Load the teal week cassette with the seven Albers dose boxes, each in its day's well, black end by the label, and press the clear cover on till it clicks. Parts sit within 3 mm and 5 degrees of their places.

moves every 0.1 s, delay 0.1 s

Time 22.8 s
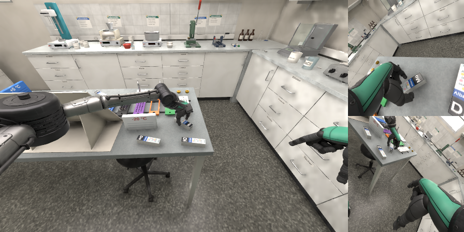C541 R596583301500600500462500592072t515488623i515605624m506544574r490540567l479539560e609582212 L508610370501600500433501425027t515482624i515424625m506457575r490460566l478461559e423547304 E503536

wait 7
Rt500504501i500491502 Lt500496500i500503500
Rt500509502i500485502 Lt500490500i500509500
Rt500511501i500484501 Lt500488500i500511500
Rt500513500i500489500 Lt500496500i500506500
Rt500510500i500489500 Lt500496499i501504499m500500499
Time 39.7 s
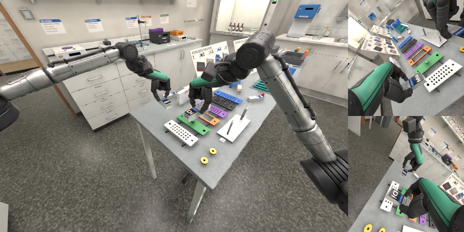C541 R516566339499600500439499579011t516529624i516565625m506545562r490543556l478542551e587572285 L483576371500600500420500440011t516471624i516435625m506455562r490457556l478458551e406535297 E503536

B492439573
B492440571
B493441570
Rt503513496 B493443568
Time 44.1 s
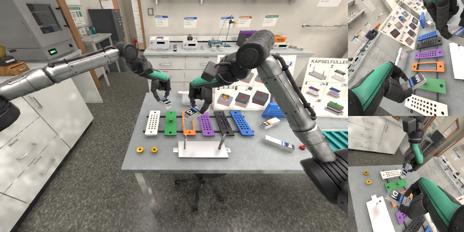C541 R516566339499600500439499579011t516529624i516564625m506545562r490543556l478542551e590572285 L483576371500600500420500440011t516471624i516435625m506455562r490457556l478458551e409535297 E503536

B496441505
B496439505
B496437505
B497436506
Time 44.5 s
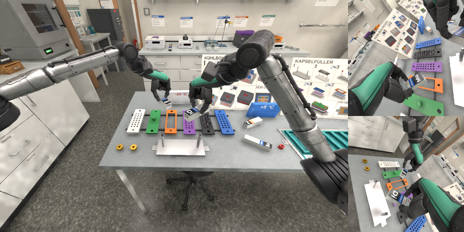C541 R516566339499600500439499579011t516529624i516564625m506545562r490543556l478542551e590572285 L483576371500600500420500440011t516471624i516435625m506455562r490457556l478458551e409535297 E503536

B497435506
B496434506
B496433506
B496433506
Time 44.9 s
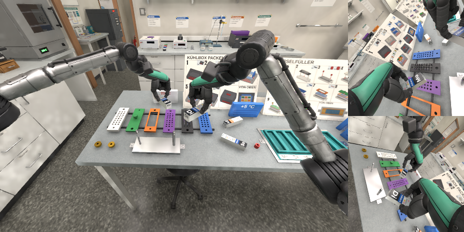C541 R516566339499600500439499579011t516529624i516564625m506545562r490543556l478542551e590572284 L483576371500600500420500440011t516471624i516435625m506455562r490457556l478458551e409535296 E503536

B496432505
B496432505
B497432506
B496432506
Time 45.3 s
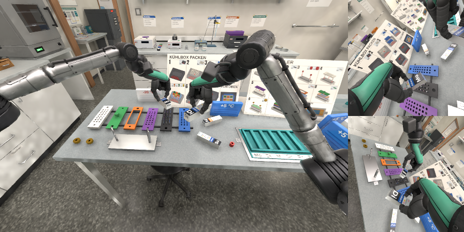C541 R516566339499600500439499579011t516529624i516564625m506545562r490543556l478542551e587572285 L483576371500600500420500440011t516471624i516435625m506455562r490457556l478458551e406535297 E503536

B496432506
B496432506
B496433506
B496434506
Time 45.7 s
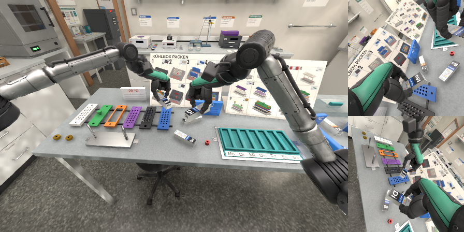C541 R516566339499600500439499579011t516529624i516564625m506545562r490543556l478542551e587572285 L483576371500600500420500440011t516471624i516435625m506455562r490457556l478458551e406535297 E503536

B497435505
B497436505
B496438505
B496439506
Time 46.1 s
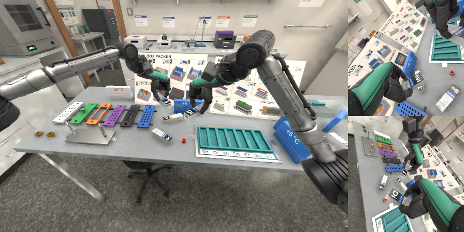C541 R516566339499600500439499579011t516529624i516564625m506545562r490543556l478542551e587572285 L483576371500600500420500440011t516471624i516435625m506455562r490457556l478458551e406535297 E503536

B497441505
B497443505
B497445505
B497446505
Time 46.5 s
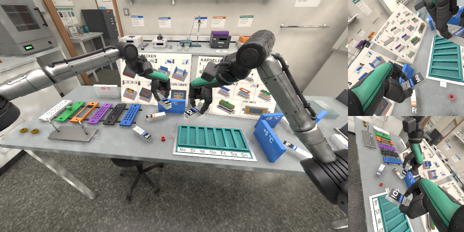C541 R516566339499600500439499579011t516529624i516564625m506545562r490543556l478542551e589572285 L483576371500600500420500440011t516471624i516435625m506455562r490457556l478458551e408535297 E503536

B497449504
B497452504
B497454504
B497456504
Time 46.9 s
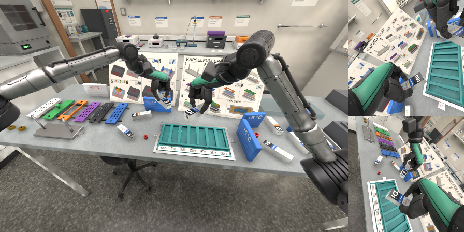C541 R516566339499600500439499579011t516529624i516564625m506545562r490543556l478542551e589572285 L483576371500600500420500440011t516471624i516435625m506455562r490457556l478458551e408535297 E503536

B498460504
B498463503
B498465503
B498468503
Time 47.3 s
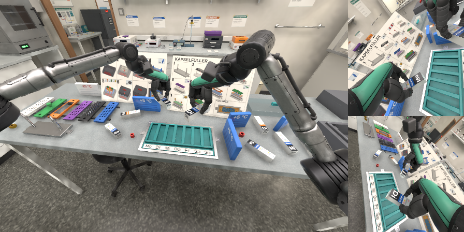C541 R516566339499600500439499579011t516529624i516564625m506545562r490543556l478542551e587572285 L483576371500600500420500440011t516471624i516435625m506455562r490457556l478458551e405535297 E503536

B499472502
B498476502
B499479502
B499482502
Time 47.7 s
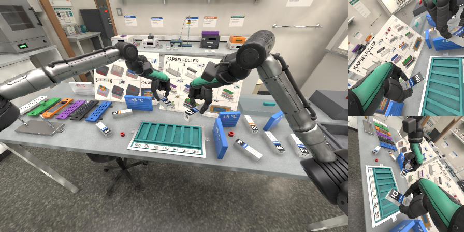C541 R516566339499600500439499579011t516529624i516564625m506545562r490543556l478542551e587572285 L482576371500600500420500440011t516471624i516435625m506455562r490457556l478458551e406535297 E503536

B499485501
B499489501
B500492500
hold
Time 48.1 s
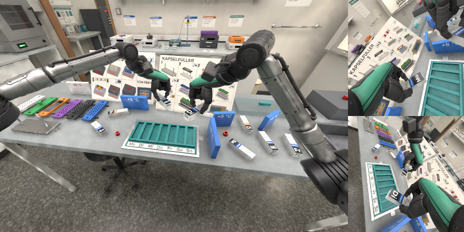C541 R516566339499600500439499579011t516529624i516564625m506545562r490543556l478542551e586572285 L483576371500600500420500440011t516471624i516435625m506455562r490457556l478458551e405535297 E503536

hold
hold
hold
hold
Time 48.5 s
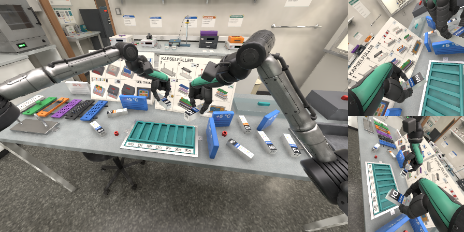C541 R516566339499600500439499579011t516529624i516564625m506545562r490543556l478542551e587572285 L483576371500600500420500440011t516471624i516435625m506455562r490457556l478458551e406535297 E503536

hold
L494504497500504500500
L486510494500509500500
L479515491500514500500
